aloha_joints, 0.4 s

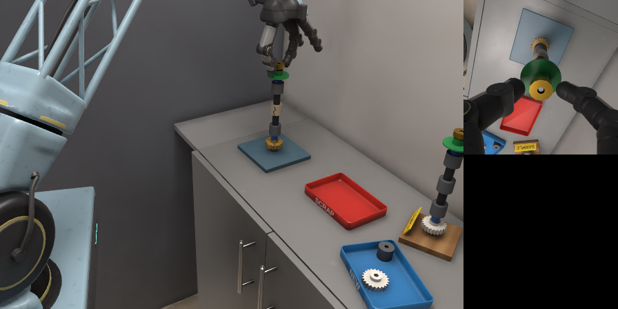R joints -49 43 -4 66 3 71 10, 621 602 1076, 0 1 -100, 81 58 1, 36, tips 0 -31 176, 30 125 157, 0 28 178, -30 124 157. Torso joints 479. Camera 276 -498 1514, 17 83 -53, 98 -20 1
[-0.857, 0.744, -0.069, 1.147, 0.053, 1.245, 0.168, 0.24, 0.000, -0.031, 0.176, 0.030, 0.125, 0.157, 0.000, 0.028, 0.178, -0.030, 0.124, 0.157, 0.479]

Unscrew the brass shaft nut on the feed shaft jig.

[-0.945, 0.755, -0.228, 1.145, 0.163, 1.252, 0.805, 0.23, 0.000, -0.031, 0.176, 0.030, 0.125, 0.157, 0.000, 0.028, 0.178, -0.030, 0.124, 0.157, 0.479]
